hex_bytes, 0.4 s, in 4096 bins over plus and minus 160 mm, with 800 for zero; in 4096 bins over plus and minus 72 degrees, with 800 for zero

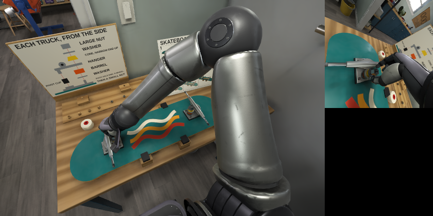R -190 509 262, 0 100 0, -92 0 38, 16, tips 13 20 105, 13 59 106, 5 37 62, -8 34 55. Base. Head -25 52. Camera 635, 0 79 62, 100 0 0

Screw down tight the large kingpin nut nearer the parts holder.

8068027FA8057FE311CEF800800800800800800800800800800800800800800800800800
